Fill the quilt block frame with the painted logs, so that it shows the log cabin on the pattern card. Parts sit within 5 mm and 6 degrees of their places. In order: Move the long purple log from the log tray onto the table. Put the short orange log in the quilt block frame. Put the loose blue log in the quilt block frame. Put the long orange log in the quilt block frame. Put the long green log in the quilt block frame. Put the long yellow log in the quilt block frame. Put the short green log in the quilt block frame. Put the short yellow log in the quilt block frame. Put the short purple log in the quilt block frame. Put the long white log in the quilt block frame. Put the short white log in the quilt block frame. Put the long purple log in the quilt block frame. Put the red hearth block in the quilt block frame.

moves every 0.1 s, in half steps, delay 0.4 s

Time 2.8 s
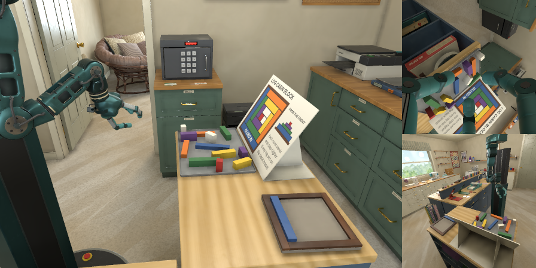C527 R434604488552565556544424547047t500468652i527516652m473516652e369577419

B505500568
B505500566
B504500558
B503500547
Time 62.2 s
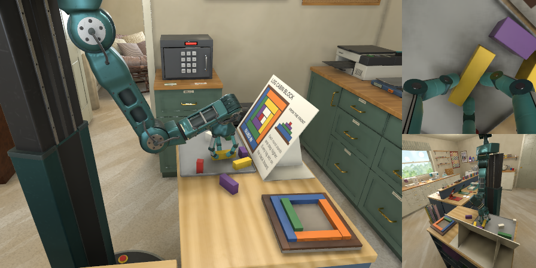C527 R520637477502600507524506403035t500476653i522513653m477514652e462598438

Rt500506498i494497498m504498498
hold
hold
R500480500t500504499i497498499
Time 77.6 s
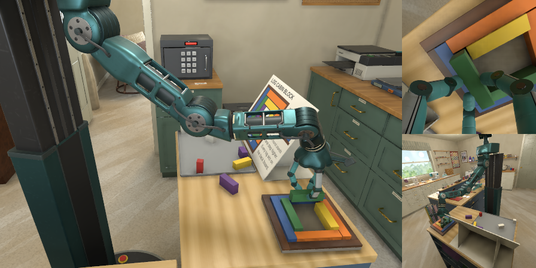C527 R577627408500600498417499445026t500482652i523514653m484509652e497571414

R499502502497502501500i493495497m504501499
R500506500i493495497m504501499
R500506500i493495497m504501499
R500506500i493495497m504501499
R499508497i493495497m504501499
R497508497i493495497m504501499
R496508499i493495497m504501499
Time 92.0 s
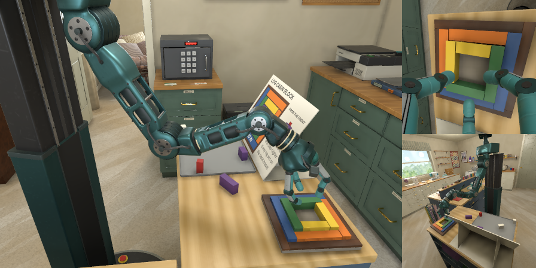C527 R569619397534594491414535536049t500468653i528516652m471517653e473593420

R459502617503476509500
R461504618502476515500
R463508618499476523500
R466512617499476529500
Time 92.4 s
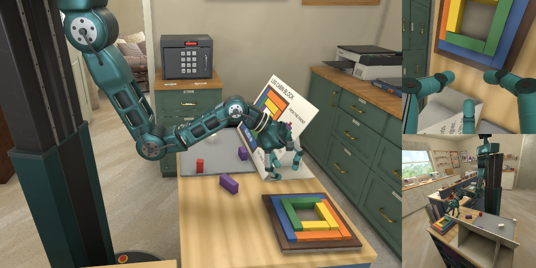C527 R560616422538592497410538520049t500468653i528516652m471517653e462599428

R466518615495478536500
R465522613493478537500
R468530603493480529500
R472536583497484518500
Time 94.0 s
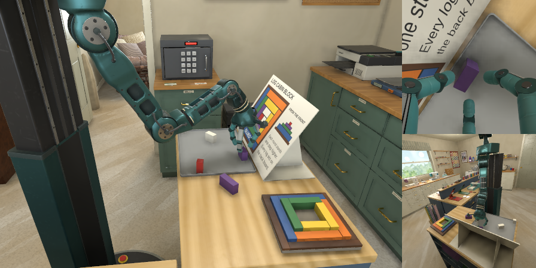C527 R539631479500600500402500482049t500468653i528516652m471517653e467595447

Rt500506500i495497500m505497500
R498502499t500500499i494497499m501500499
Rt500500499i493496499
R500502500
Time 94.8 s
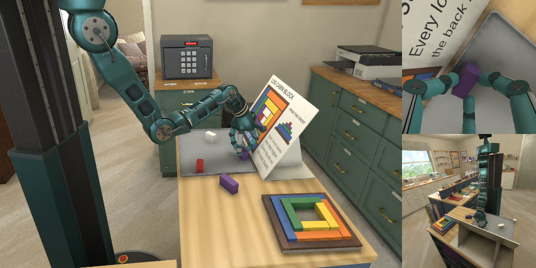C527 R539634479500600500402500482032t500474653i519511653m478513652e465595446

Rm502498499
hold
R500496500
R500480500
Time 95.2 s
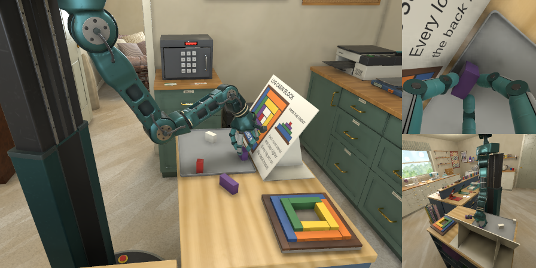C527 R539635479500600500402500482030t500475653i518511653m481511652e466595446

R500462494500504500500i497497498m501498499
R504448468500518500500i497497498m501497499
R509442438500536500500i498497498m501497499
R515442412500550500500i498497499m501497500
R521444400499560502500i498497499m501497499
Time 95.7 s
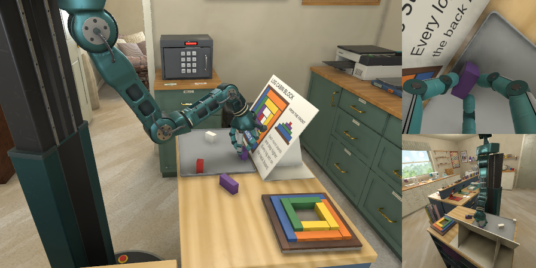C527 R539633479500600500402500482030t500475653i518511652m480511652e466595447

R528448398499564502500i498497499m501497499
R532450399497564501500i498497499m501497499
R537454402497564501500t500506498i498497499m501497500
R542458404498566499500i499497499m501497500
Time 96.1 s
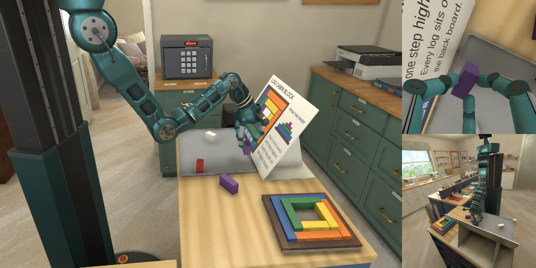C527 R541621467501600501400501506030t500475653i518510652m480511652e469594445

R549460404498564499500i499497499m501497499
R554462402497564501500i499497499m501497499
R559466403498564499500i499497499m501497499
R564468403498564499500i499497499m501497499
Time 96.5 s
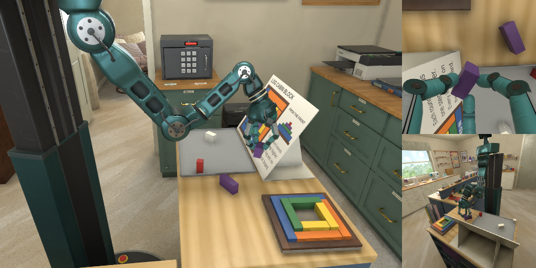C527 R548610445500600501415500552030t500475653i518511652m480511652e479589441

R565474407498558499500i499497499m501497499
R562482417498552499500i499497499m501497499
R551492432499542497500i499497500m501497500
R536498451499530497500i499497500m501497500
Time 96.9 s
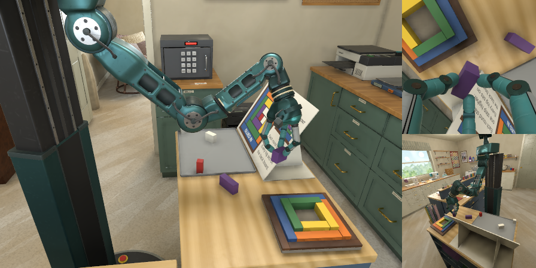C527 R560602424500600500449500586030t500475653i518511652m480511652e494577434

R524506470499518497500i499497499m501497499
R515510486498510499500i498497499m501497499
R506508494i499497499m501497499
Ri499497499m501497499
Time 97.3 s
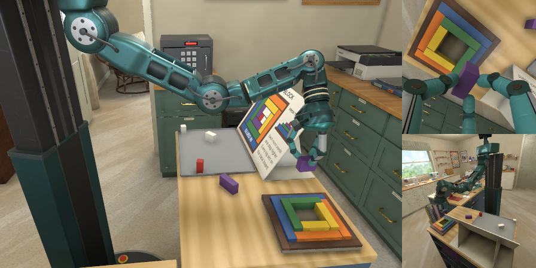C527 R573598406500600500487500599030t500475653i518511652m480511652e507559426

Ri499497499m501497499
Ri499497499m501497499
Ri499497499m501497499
R500508500i499497499m501497499e498512499
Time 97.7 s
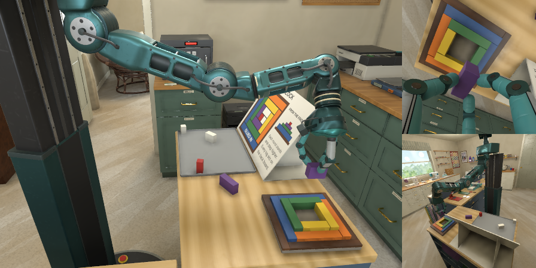C527 R577600401500600499497501600030t500475653i518511652m480511652e511551424

R500524500i499497499m501497499e498526499
R500540500i499497499m501497499e498540499
R500548500i499497499m501497499e498546499
R500556500i499497499m501497499e498548499
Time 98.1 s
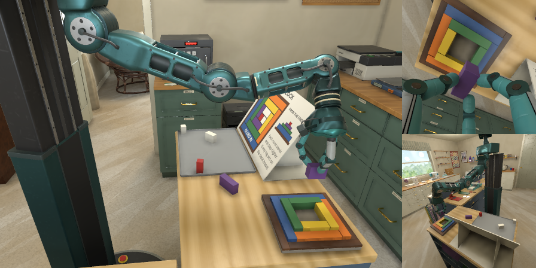C527 R577600401500600499497501600030t500475653i518511652m480511652e511551424

R500552500i499497499m501497500e498546499
R500544500i499497499m501497500e500544500
R500542500i499497499m501497499e500544500
R500542500i499497499m501497499e500546500
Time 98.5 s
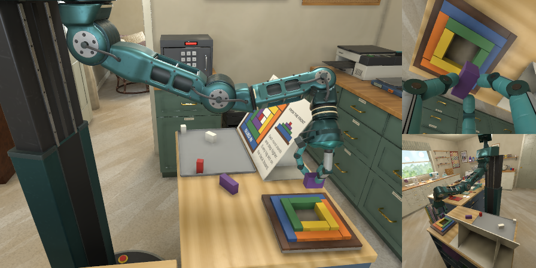C527 R577609401500600499497501600030t500475653i518511652m480511652e510559424

R500534500i499497499m501497499e500544500
R500520500i499497499m501497499e500532500
Ri499497499m501497499e500512500
Ri499497499m501497499
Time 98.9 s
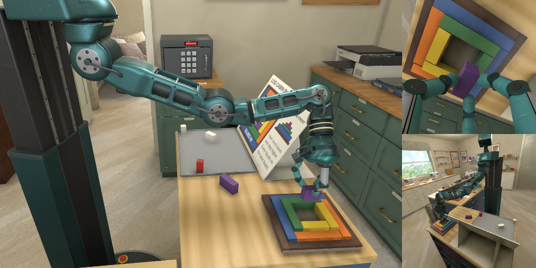C527 R577620401500600499497501600030t500475653i518511652m480511652e510569424

Ri499497499m501497499
Ri499497499m501497499
Ri499497500m501497500
R502502501i499497500m501497500
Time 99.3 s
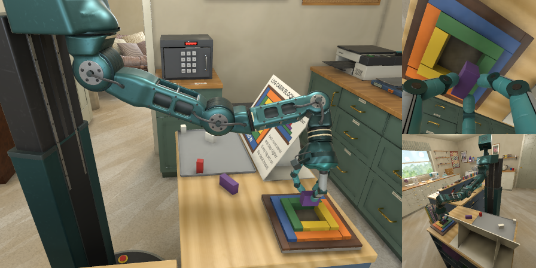C527 R577623401500600499496501600030t500475653i518511652m480511652e511576424

R503504503499500497500i498497499m501497499
R505504504497500497500i498497499m501497499
Ri498497499m501497499
R502506501i499497499m501497499
R500512500i499497499m501497499
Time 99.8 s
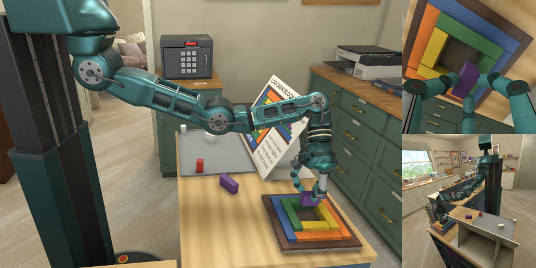C527 R577624401500600499497501600030t500475653i519511653m480511652e511575424

R500516500i499497499m501497499
R499518502i499497499m501497499
R501520503i499497499m501497499
R501522503i499497499m501497499
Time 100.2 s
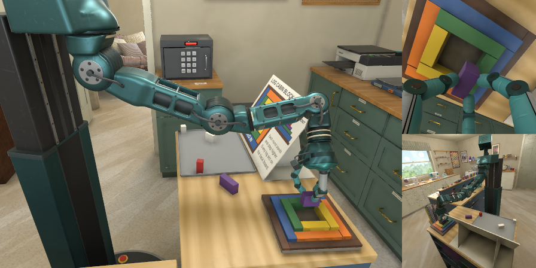C527 R577624402501600497497503600030t500475653i518511653m480511652e511575424

R501520503i499497499m501497499
R501516503i499497499m501497500
R501510503t500503499i499498500m500498500
R501506503t500501500i500499500m500499500
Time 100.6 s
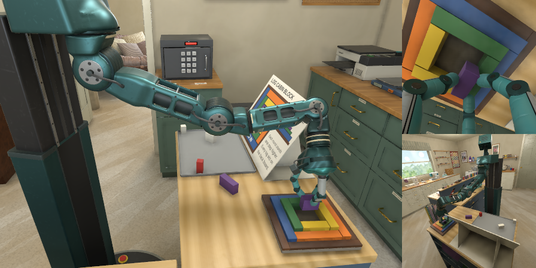C527 R578628402501600497497503600030t500475653i518511652m480511652e510576425

Rt500499500i501500500m499501500
Rt500499500i502501500m498501500
R500502500t500498500i503502500m497502500
R500498500t500498500i504502501m497502500
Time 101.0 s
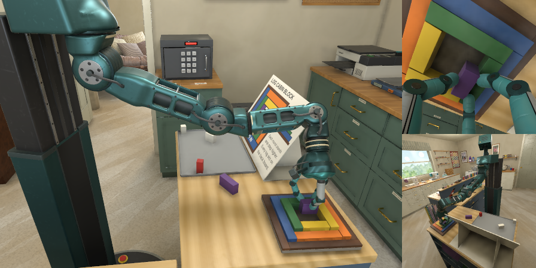C527 R578632402501600497497503600030t500474653i519511652m481511652e510576425

Rt500493499i510506500m493504500
Rt500495499i511506500
Ri507504500
Rt500501500i502501500
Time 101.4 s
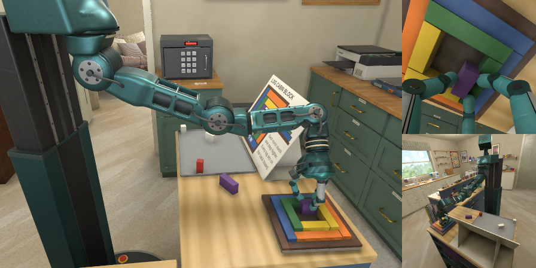C527 R578632402501600497497503600033t500472653i519511652m479512652e510576425

Rt500501500
R500492500
R500474500
R494462506500498500500
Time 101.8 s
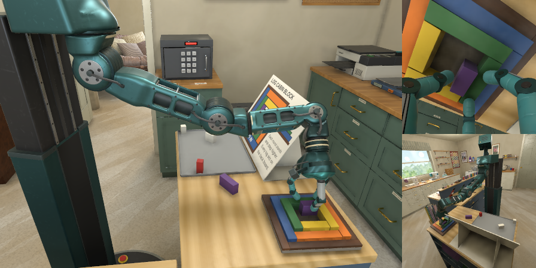C527 R578632402501600497497503600049t500466653i529517652m473516652e510576425

R482464517499494497500
R472472529499492496500
R463478539499490491500
R457482543498486487500
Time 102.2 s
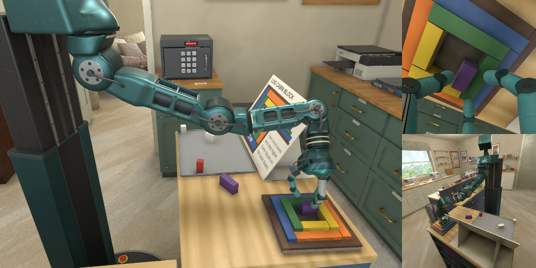C527 R578628403502600497496503600049t500467653i528516652m472516652e510576425

R452488548498484480500
R445488554496484478500
R436488566495480475500
R428488576496474478500
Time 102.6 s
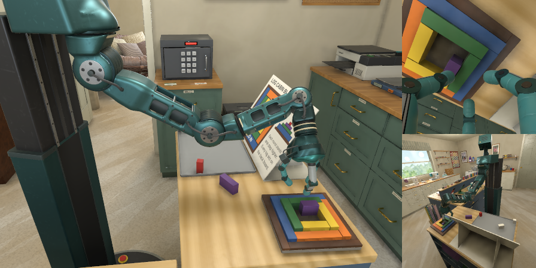C527 R571622409508600496490504599049t500467653i528516652m472516652e505587428

R421490584497472482500
R419492592498468485500
R420496596499466489500
R422498597498464493500
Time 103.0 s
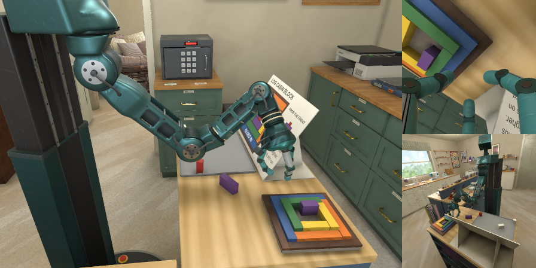C527 R559619422526597496477510597049t500467653i528516652m472516652e491604434

R427498599499464496500
R432500603501462496500
R439504609501460498500
R446506613499460502500
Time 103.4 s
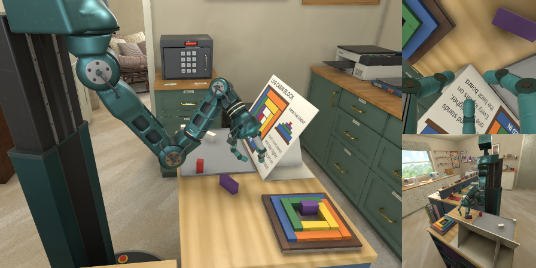C527 R541617442537593502456515588049t500467653i528516652m472516652e474616442

R454508615498460506500
R461512618498462508500
R466516621496462507500
R471518621492464512500
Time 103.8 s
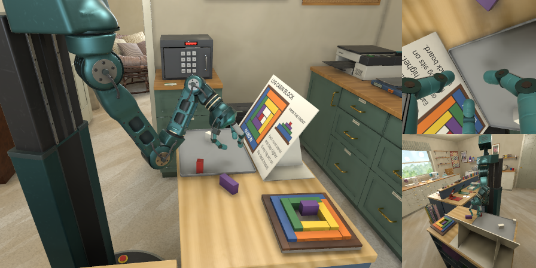C527 R526617465537592512433518572049t500467653i528516652m472516652e462621448

R475522620487466521500
R483524608481472528500
R489526589476478530500
R493526563478484524500
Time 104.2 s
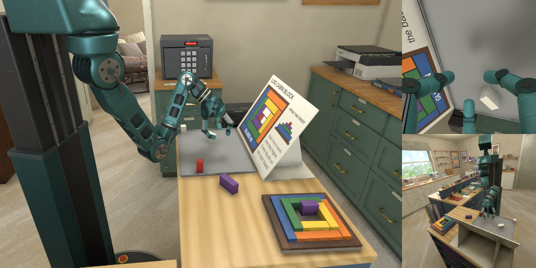C527 R517620491528594518414516549049t500467653i528516652m472516652e457620456

R497524537485490516500
R497520518493496508500
R498510508
R499502502500500500500
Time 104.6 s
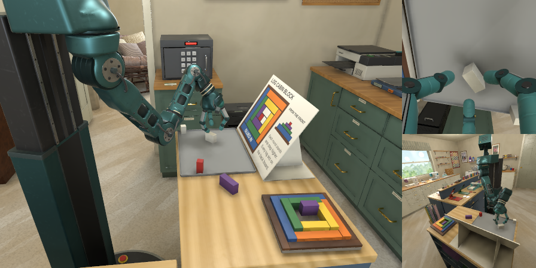C527 R513626512506600505405504530049t500467653i528516652m472516652e462611470

hold
hold
R503508499
R503516497502498501500t500503500i498499500m502499500
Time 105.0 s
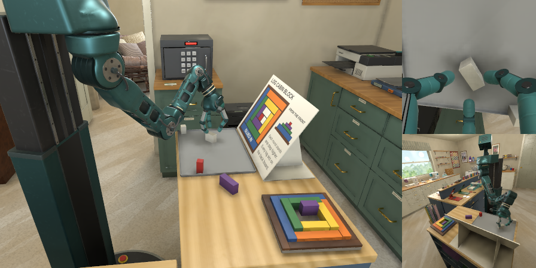C527 R512629516500600500404500527049t500467653i528516652m472516652e463608475

R501520496t500505500i496498500m504498500
R501520498t500505500
R500516500t500505500i496498500m504498500
R500508500t500505500i496498500m504498500
R500504500t500505500i496498500m504498500
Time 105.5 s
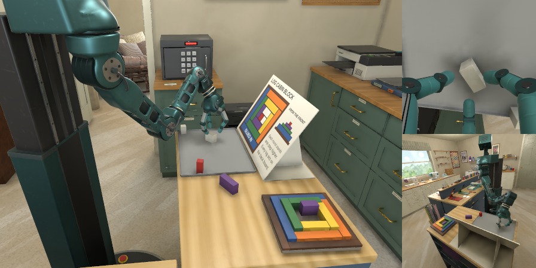C527 R512631515500600500404500527048t500468653i528516652m472516652e463608474

Rt500505500i496498500m504498500
R500500500t500503500i501500500m504498500
Rt500499500m504498500
Rm504497500
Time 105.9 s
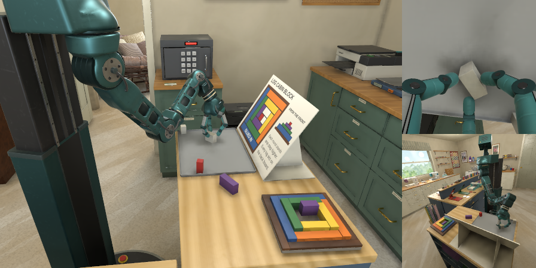C527 R512634515500600500403500526037t500475653i524514652m477513652e462609473

Rm505497500
Rt500502499i498499499m501499499
Rt500505498i495497498m504498497
hold
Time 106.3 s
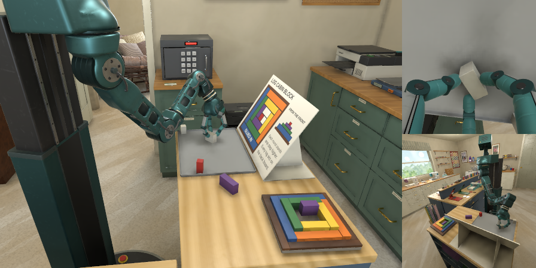C527 R512635515500600500404500526032t500478653i524514653m480511653e462609473

hold
R500480500
R501460496501500498500m502499500
R511450478506504495500
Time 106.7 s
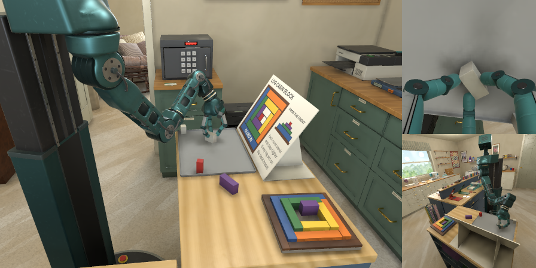C527 R512635515500600500404500526030t500478652i524514652m483510652e462609473

R523452453509508490500
R539460422510512487500
R552468401511518485500
R559476391507520490500
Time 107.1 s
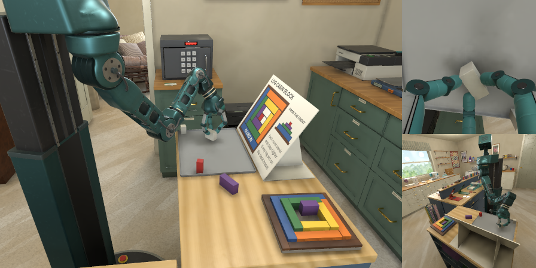C527 R512630515501600501404500526027t500480651i524514652m484509651e463608474

R562480389502520494500
R562484389498520499500
R562486389496520501500
R562486387496520501500
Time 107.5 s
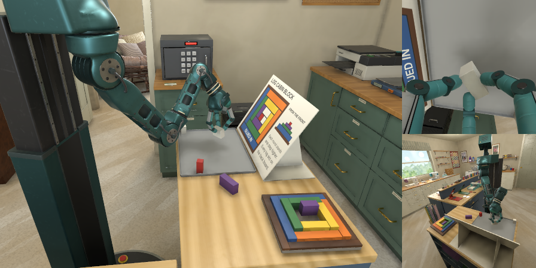C527 R521621500510599508407507536028t500480651i524514652m484509652e466611466

R560488389495520503500
R562490389496520507500
R564492388495520509500
R564492388497520510500
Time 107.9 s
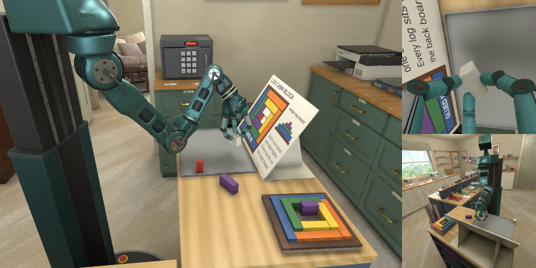C527 R535618476513599507413508549027t500480651i524514652m484509652e475611456

R562494387497520510500
R562496389497520510500
R562498389498520508500
R562500387498520506500
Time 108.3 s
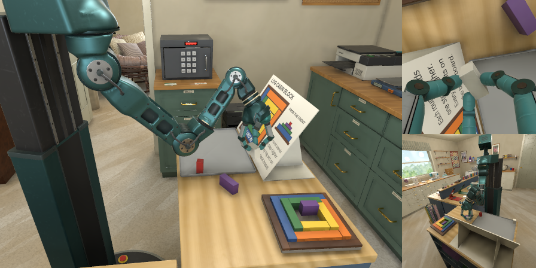C527 R548615451509600502421506561027t500480651i524514652m484509652e486606446

R562502387499520502500
R562506389500518500500
R561508391500518500500
R554514408499518497500
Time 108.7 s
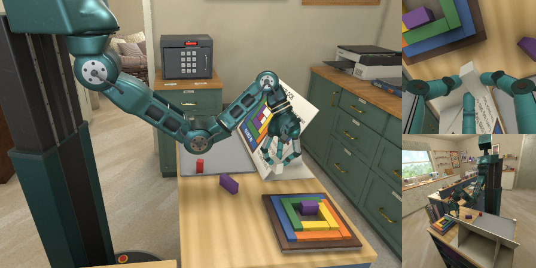C527 R562615426501600500431500573027t500480651i524514652m484509652e497597434

R543518428499514497500
R526524456499508497500
R515524479
R506516494499502497500
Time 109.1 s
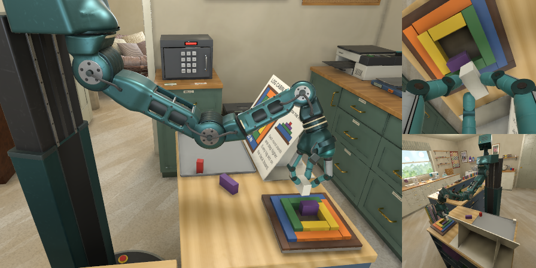C527 R576616402498600501443498582027t500480651i524514652m484509652e506584421

hold
R501500503499500497500
hold
hold
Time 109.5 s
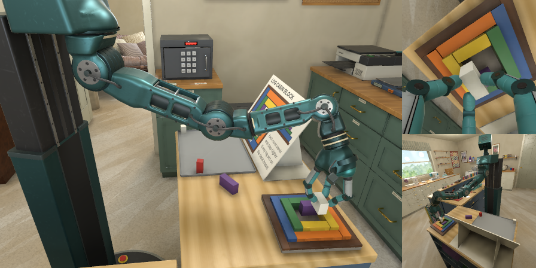C527 R582621390498600501449498586027t500480651i524514652m484509652e510575416

R501502503499498502500
R501506503499498504500
R502508501
R502512501
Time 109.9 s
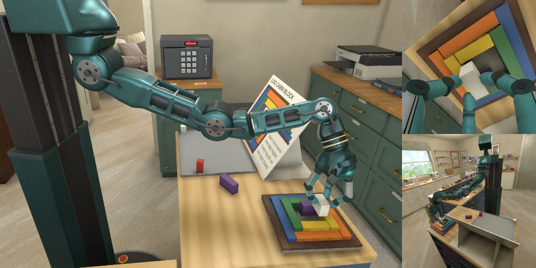C527 R582621390499600500449500586027t500480651i524514652m484509652e510575416

R501512503
R499510504
R499508502
R500508500
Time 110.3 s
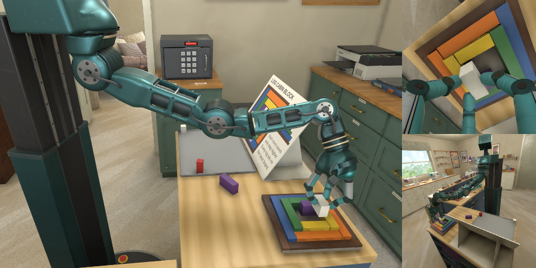C527 R583623391498600500448499586027t500480651i524514652m484509652e510574416

R500512500
R500516500
R502518501
R502518501
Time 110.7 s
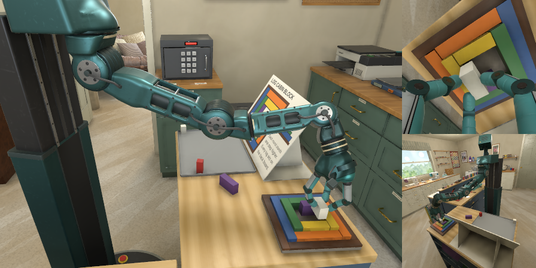C527 R583625391498600500448499586027t500480651i524514652m484509652e510575416

R502514501
R503512499
R503510499
R500510500
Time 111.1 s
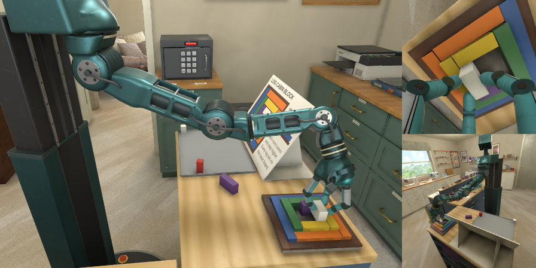C527 R583628391498600500448499586027t500480651i524514652m484509652e510575416

R500508500t500498500i497498499m498501499
Rt500492501i501501500m492505501
Rt500488501i504502500m488507501
Rt500488501i504503500m488507501
